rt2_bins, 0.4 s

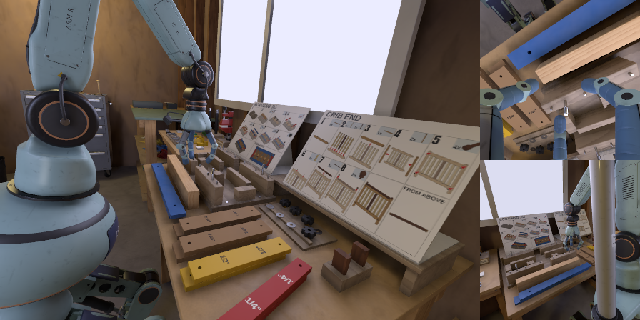R 273 47 140, 0 -2 -100, 85 52 -1, 65, tips 0 -41 146, 35 21 146, -35 20 146. Base. Camera 88 -610 340, 45 85 -28, 89 -45 8

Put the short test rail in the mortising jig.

0 128 193 115 129 128 73 137 128 128 128 128 128 128 128 128 128 128 128 128
